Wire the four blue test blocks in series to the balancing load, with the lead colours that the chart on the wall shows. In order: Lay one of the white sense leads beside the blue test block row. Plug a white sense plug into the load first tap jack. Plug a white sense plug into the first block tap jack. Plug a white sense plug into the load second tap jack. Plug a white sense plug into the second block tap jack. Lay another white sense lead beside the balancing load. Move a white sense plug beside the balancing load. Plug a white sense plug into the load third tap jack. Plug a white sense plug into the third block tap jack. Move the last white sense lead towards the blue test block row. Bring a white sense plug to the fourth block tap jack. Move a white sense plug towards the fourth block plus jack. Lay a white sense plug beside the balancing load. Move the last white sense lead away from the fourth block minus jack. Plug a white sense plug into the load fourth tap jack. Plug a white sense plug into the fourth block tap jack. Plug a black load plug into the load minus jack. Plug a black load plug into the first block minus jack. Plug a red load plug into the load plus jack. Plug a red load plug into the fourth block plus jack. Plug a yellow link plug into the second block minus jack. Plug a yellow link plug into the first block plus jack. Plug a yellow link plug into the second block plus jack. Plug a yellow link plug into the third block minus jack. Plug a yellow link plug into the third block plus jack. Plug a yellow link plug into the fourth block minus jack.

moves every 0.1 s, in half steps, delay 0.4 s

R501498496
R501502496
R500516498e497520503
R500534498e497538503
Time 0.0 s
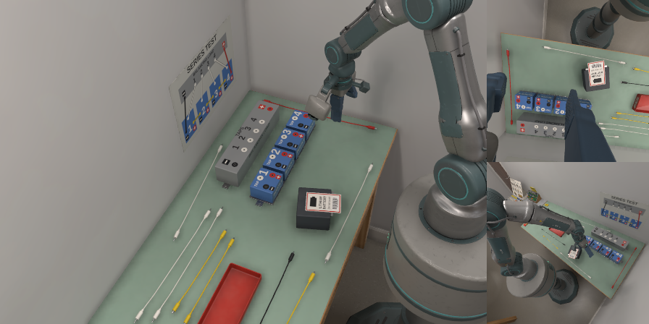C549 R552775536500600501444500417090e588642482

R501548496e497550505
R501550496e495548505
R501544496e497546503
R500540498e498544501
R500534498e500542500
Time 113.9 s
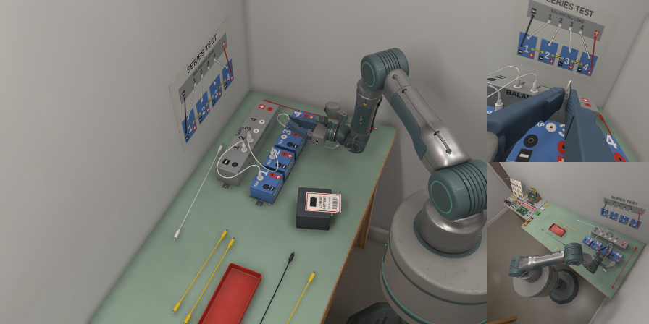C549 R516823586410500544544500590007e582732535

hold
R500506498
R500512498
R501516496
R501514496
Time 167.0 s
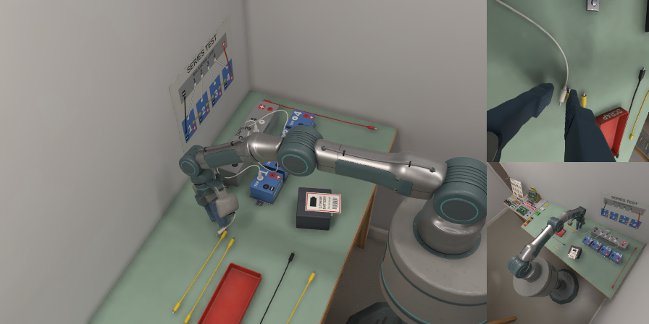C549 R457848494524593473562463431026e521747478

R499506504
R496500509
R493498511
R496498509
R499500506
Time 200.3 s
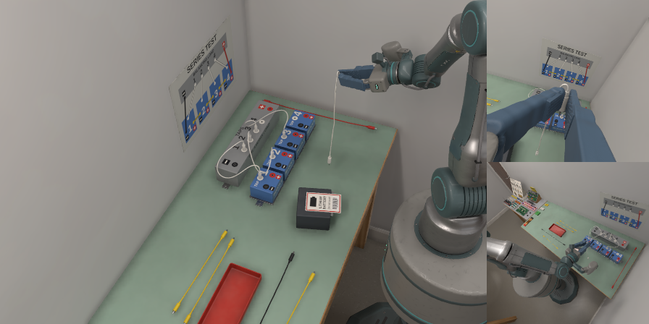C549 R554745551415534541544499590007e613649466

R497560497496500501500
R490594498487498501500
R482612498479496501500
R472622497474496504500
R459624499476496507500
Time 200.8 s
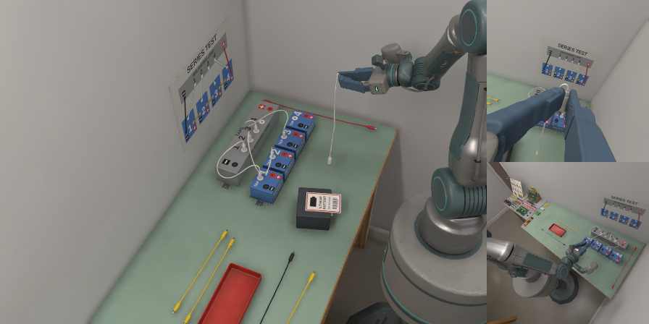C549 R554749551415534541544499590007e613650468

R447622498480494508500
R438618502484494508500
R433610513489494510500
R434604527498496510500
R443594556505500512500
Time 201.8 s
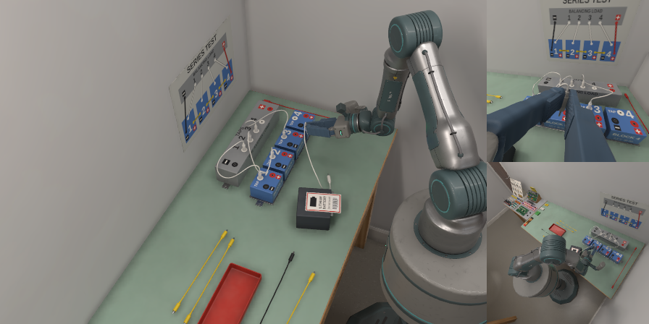C549 R529807561408530526534525591007e595693523

R504522622530512513500
R499526607528510511500
R496530579523508507500
R495532556516506504500
R494532535510504502500
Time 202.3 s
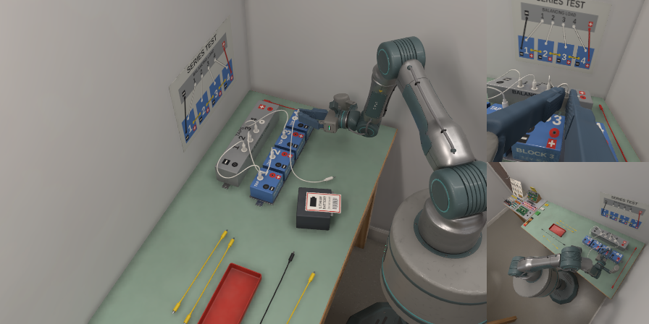C549 R526818593408509539540510591007e593721535

R493530523504502501500
R493516511
hold
R502494499
hold
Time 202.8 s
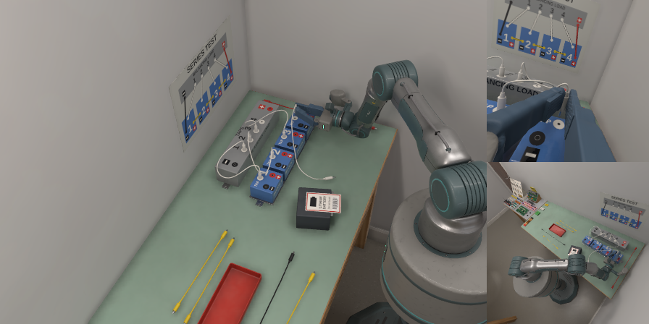C549 R524828610410499543543499590007e593743539

hold
hold
hold
hold
R499502498
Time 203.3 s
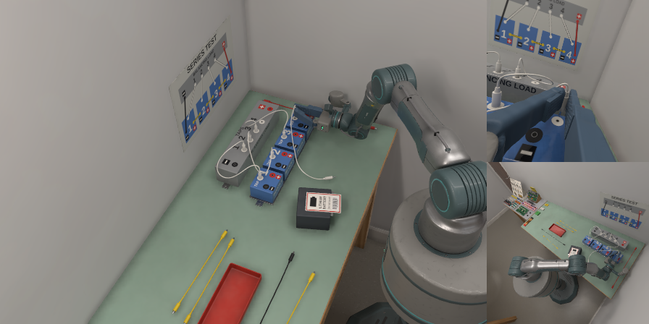C549 R524830611410499543543499590007e592747539

R498510500
R499514498
R500512498
R500506498
hold
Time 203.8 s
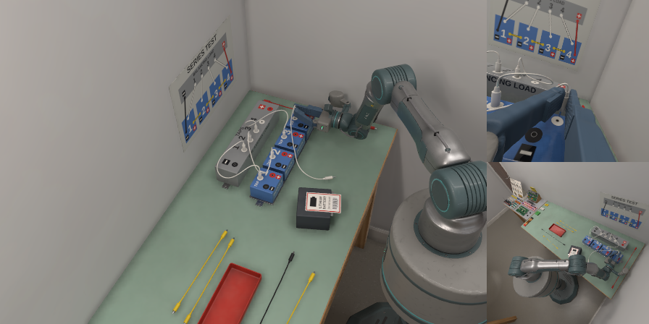C549 R524830611410499543543499590007e592747539

hold
R501504496
R501508496
R500510498
R500500498500500500507
R501492496
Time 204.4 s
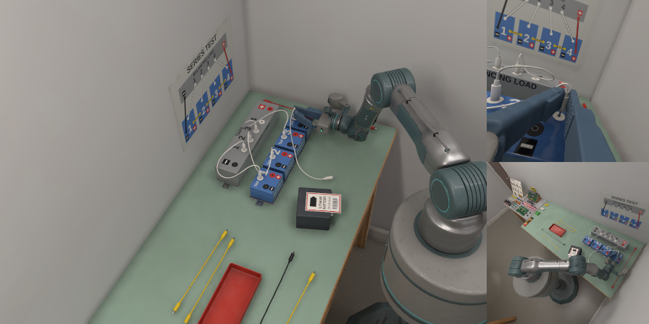C549 R524833611410499543543499590007e592750539

R501490496
hold
hold
hold
R500496498500500500514
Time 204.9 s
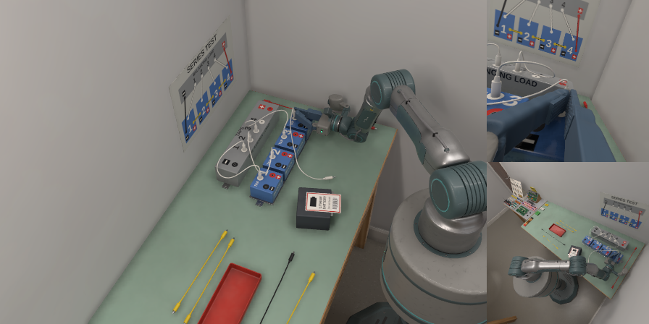C549 R524834611410499543543499590000e592752539

hold
hold
R501496496
hold
R496496501493500486500
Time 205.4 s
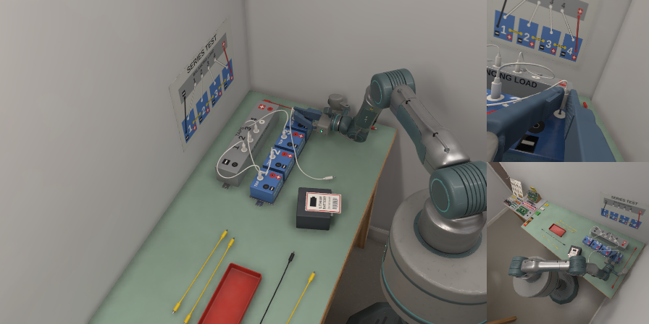C549 R524834611410499543543499590017e592751539

R488494505484500465500
R486490507479500452500
R489494502476500447500
R494498499476500447500
R499500498475500449500
R503500497482500463500
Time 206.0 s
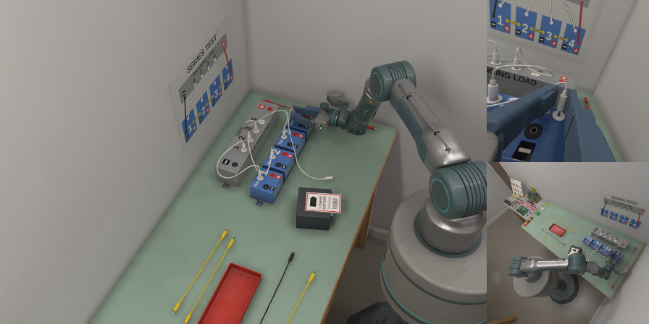C549 R522833612411516543543499590018e591744539

R501496496492500482482
R501498496
hold
hold
hold
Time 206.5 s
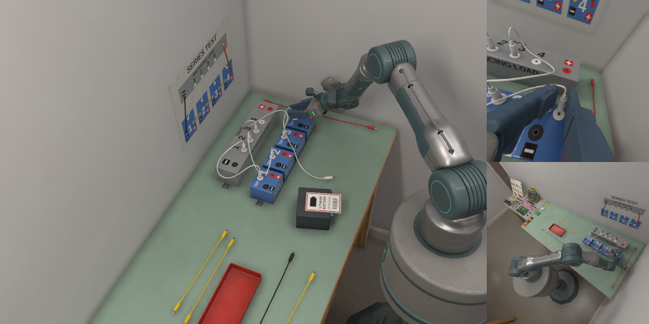C549 R521834613425556536543499590018e587722534

hold
hold
hold
R514490477497500497526
R528486453493500494500
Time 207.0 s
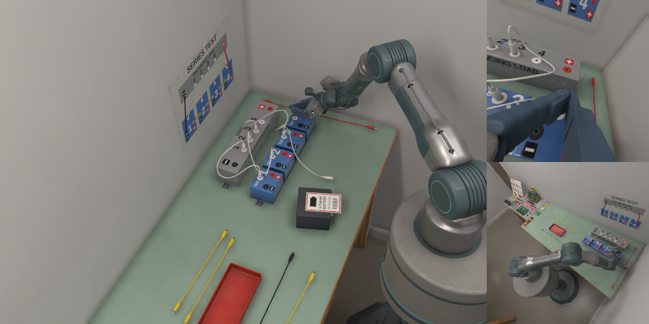C549 R521834613426556536543499590000e586722534

R538486425484500482500
R542498403475498465500
R541504386475500449500
R543510381480502438500
R543510379492504437500
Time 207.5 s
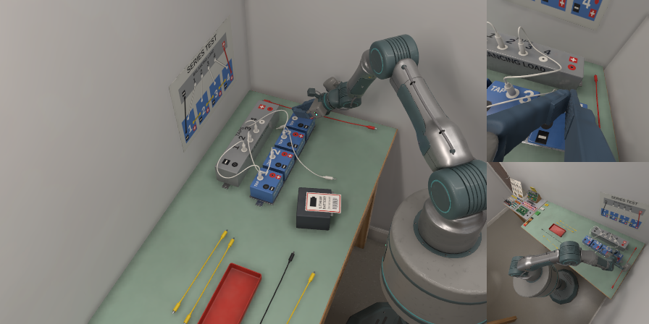C549 R525832607428560534544501590005e587717533

R543510381504504439500
R543514379512498441500
R541516378518494443500
R545526379519488445500
R546532385516486450500
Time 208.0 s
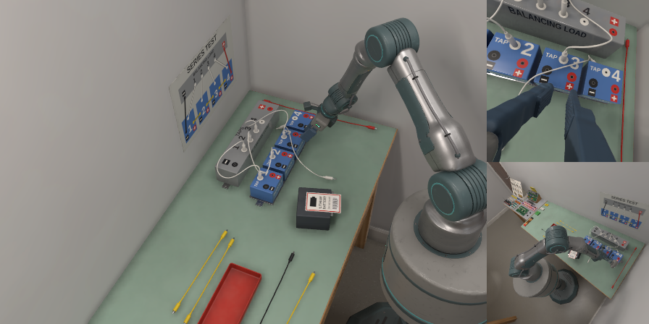C549 R536835579464590525546493589026e580696520

R541540407506488465500
R531544431499492479500
R523546462498496491500
R513540487
R507524497
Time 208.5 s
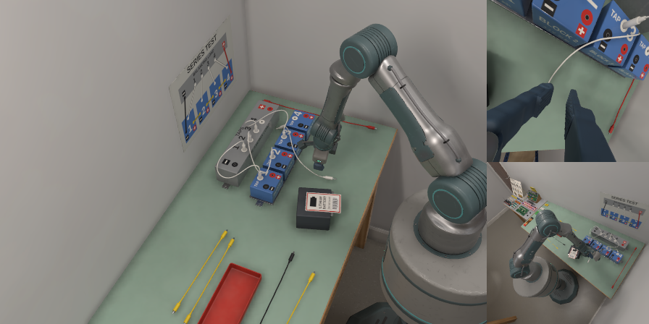C549 R545840550504593538529463588026e563690505

hold
hold
hold
R503510505500498500492
R504522511
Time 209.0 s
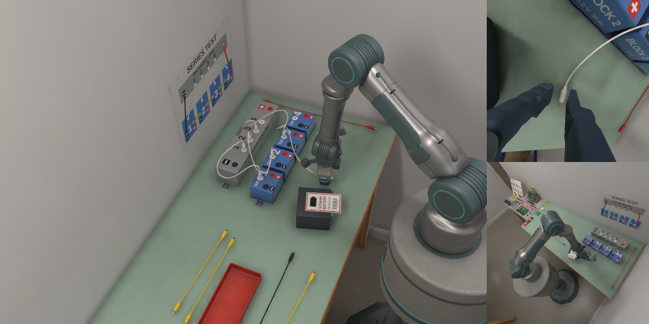C549 R549850544509593537525462589026e556697505

R504528511
R501524506500500500496
R501524502
R501522502
R504516501
R503512503502500500494
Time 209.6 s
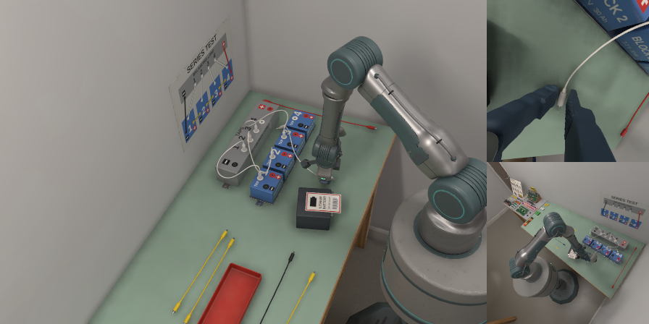C549 R549854546508593537524462589018e556701508

hold
hold
R503512503500500500500
R503512503500500500497
hold
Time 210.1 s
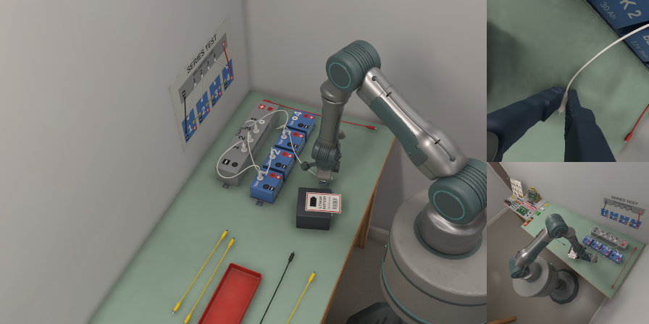C549 R549857546508593536524463590008e555704509

hold
R505488505
R507464506
R506430508501500504500
R509410506503504507500
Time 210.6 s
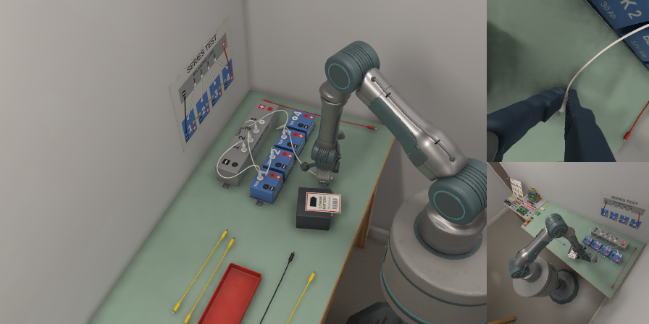C549 R549857546509592537524462589007e555704509

R512400517504508511500
R517402525503510515500
R521406534499512520500
R525410541498514524500
R531416551496514526500
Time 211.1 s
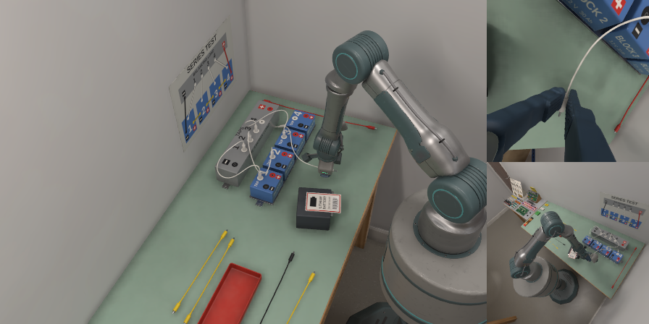C549 R550845548507592538526462589007e560694506

R536422556495516528500
R537430562497516530500
R538432567499514529500
R536430564500510527500
R535424562502508527500
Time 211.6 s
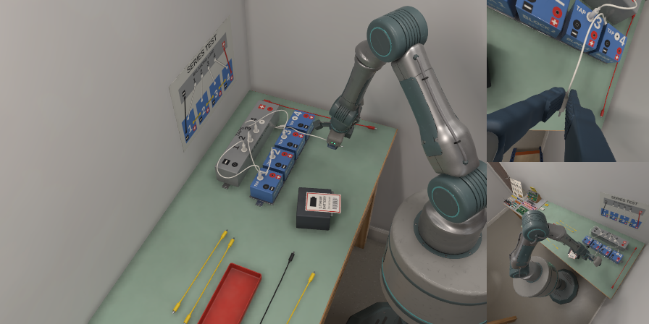C549 R556821558494593537541469585007e579675501

R530416554504504528500
R523408551508502529500
R517402543510500527500
R512398538514496528500
R506394528516494528507
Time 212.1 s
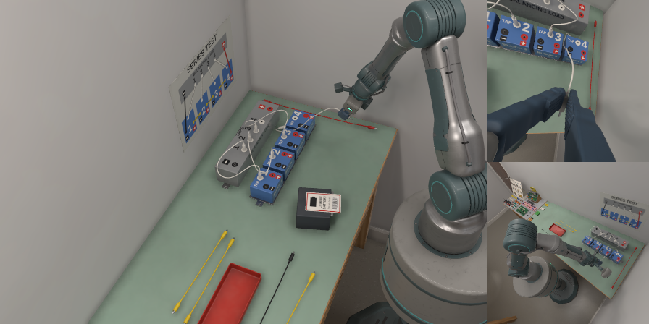C549 R565803575475590537557483581007e597667500

R503396521518492529500
R500430510512494519500
R499472504
R498496500
hold
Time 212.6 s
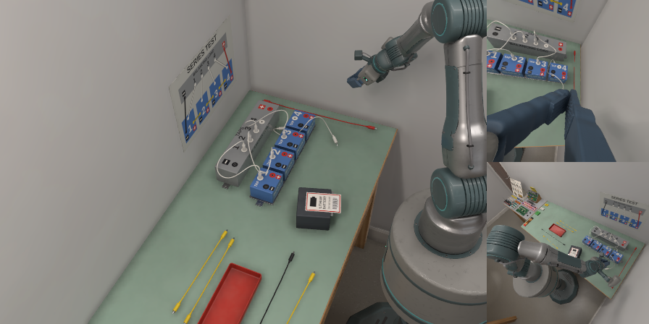C549 R570778586453577543559490581000e609661492

R501498494
R499504496500500500522
R494530501497504497500
R486558505495510495500
R481584510495522485500
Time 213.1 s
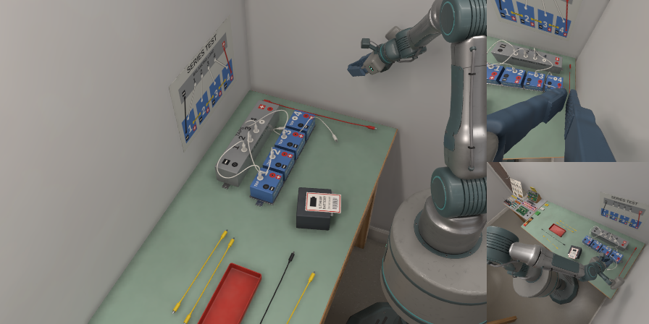C549 R570770588445570546557491582004e611659490

R481600510494534474500
R482610506490540463500
R485616505488544454500
R486614509494546449500
R487608511496546450500
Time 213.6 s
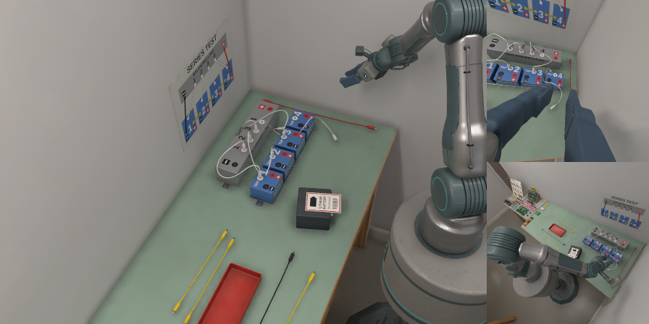C549 R567781590452574548563491577026e607663496

R489596510492542455500
R493588503484540463500
R494578499477538474500
R495572497473538485500
R495570497470538495500
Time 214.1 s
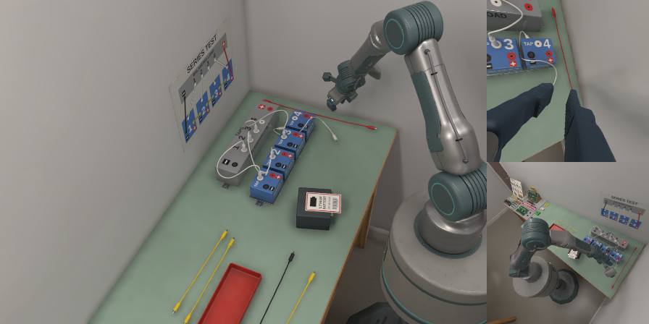C549 R563810593503586551580468551026e584679508

R497572497473532500500
R498574500481522504500
R502570500489514504500
R508558502
R510540502
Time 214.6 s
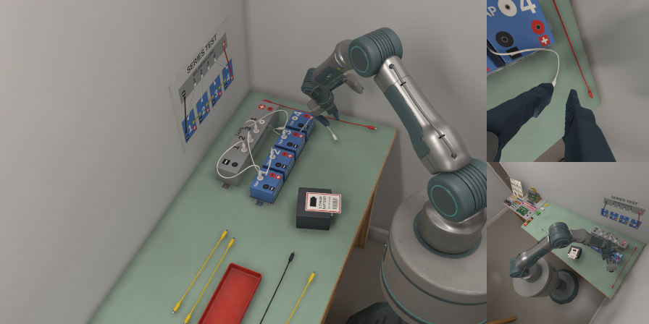C549 R561831594535591524586459530026e570705520

R506518499
hold
R500496498
hold
R502500500500500500492
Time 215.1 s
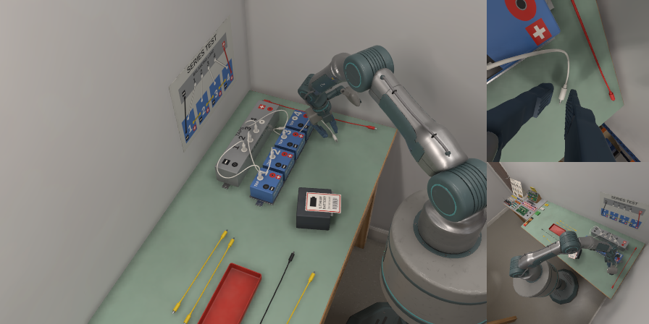C549 R562848595536593511590463523026e570722527

R508510502500498500500
R511522505
R512526503500498500500
R508524500500498500496
R506522499
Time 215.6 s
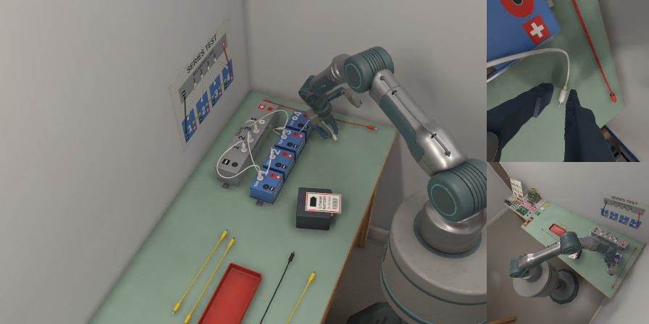C549 R562849595535593511590463523026e570723527

R504522499
R504514499
R504510499500502500495
hold
R504510499502500499500
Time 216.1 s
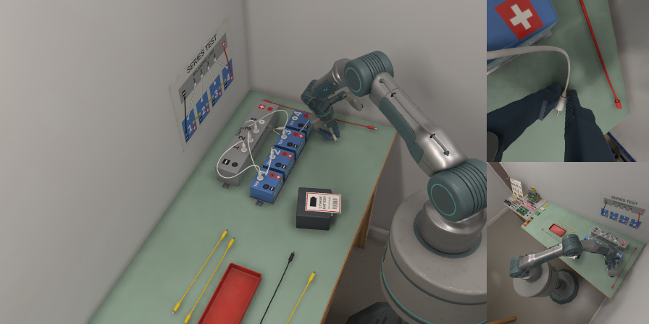C549 R564856597535593511589463525014e571728529

hold
R506510499500500500497
R506510499500500500500
hold
hold
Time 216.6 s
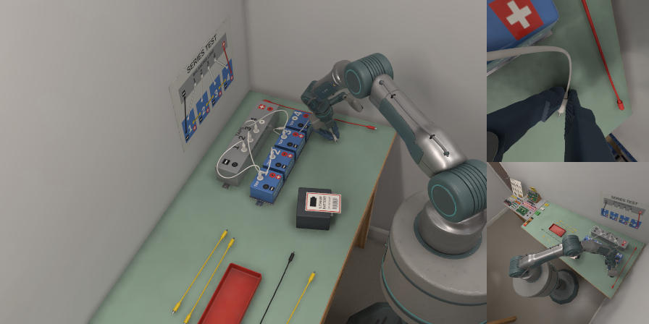C549 R564856597535593511590463525008e571730529

R502478499
R498446501503496503500
R488424507513486513500
R478424507521474525500
R471436510526464537500
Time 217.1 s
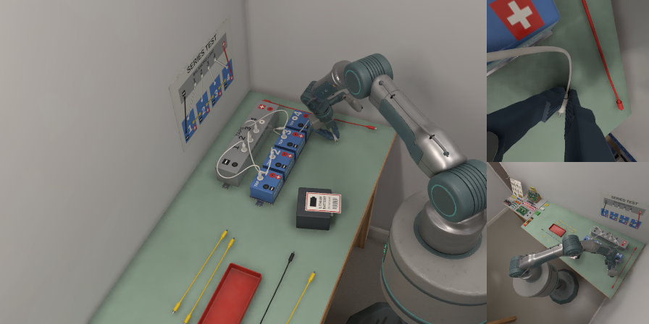C549 R564856597536593511589463525007e571730529

R464446512529460544500
R460456513531460551500
R454458514533460553500
R454460514537462554500
R451460515538466554500
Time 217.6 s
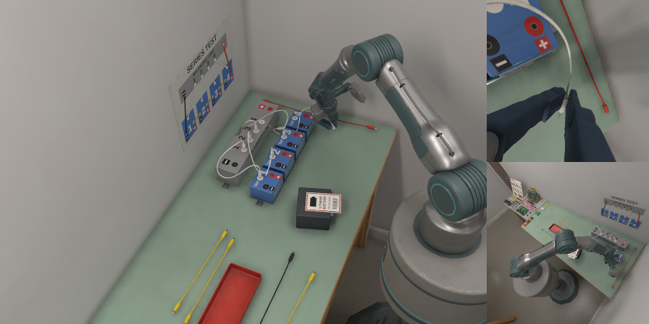C549 R560842599518595527589473536007e575709525

R449462517540468557500
R446464518539468559500
R447470516541468561500
R447470516542466564500
R449476515545466562500
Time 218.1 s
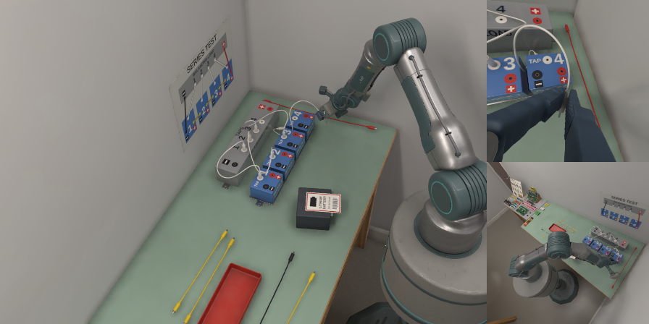C549 R548831603464578551579497561007e587699525

R452482513546468556500
R455498510537476542500
R458512511527484525500
R465524510516492512500
R473532508
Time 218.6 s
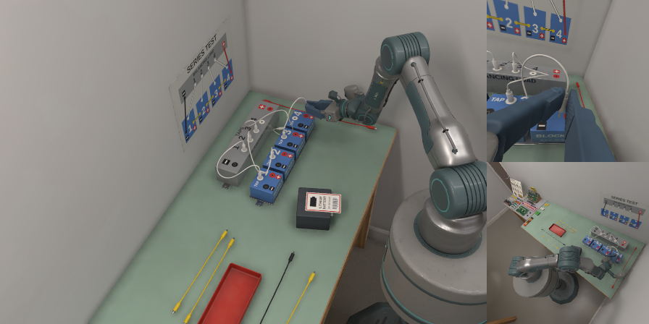C549 R535823608419527552556507583007e595720536

R487524503501500502508
hold
hold
hold
hold
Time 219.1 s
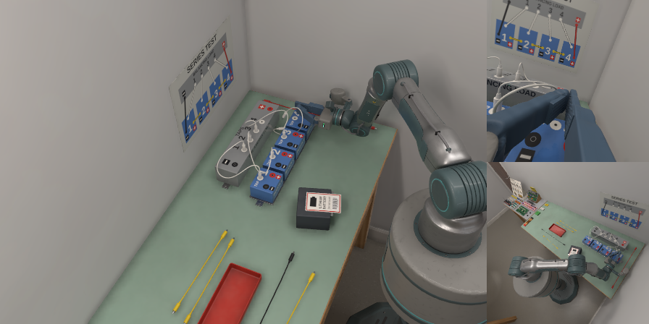C549 R525827611410499543543499590000e593744539

hold
hold
R501472494
R504450491497500497520
R509448488487504485500
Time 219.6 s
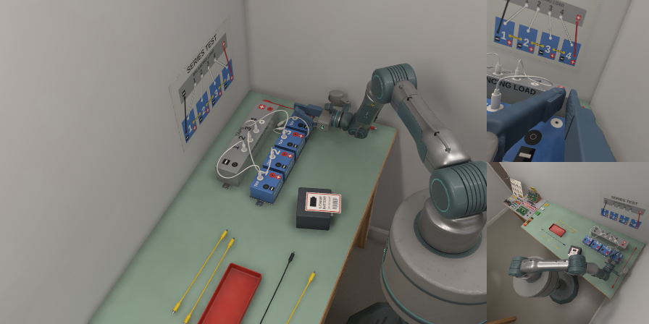C549 R524829611410498543543500590006e592746539

R512468482476510472500
R516482477470514460500
R520492470466514451500
R526500467467516447500
R529508464470518446500
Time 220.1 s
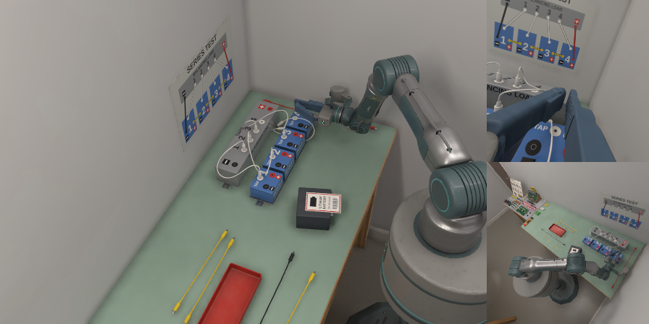C549 R525822610410504544544501590008e593736538

R527512465473516450500
R523514471479512458500
R517522479486508472500
R509528481491504486500
R503518488
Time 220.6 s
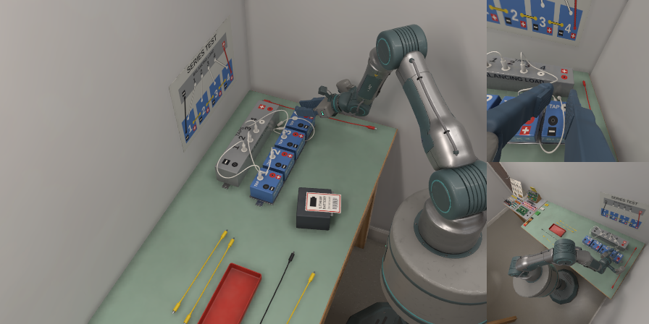C549 R531821603429550549558504581026e589705528

R501504494
R500496498500500498500
hold
hold
R494498509506496510500
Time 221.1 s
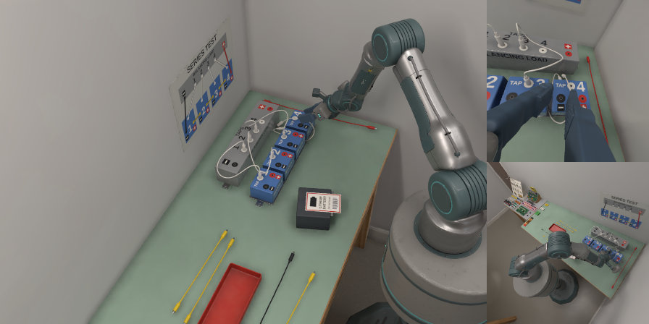C549 R534827598445570546564500577026e585699524

R487496520511492521500
R483496527517488533500
R483494527521484540500
R484496525527482543500
R484496525530484546500
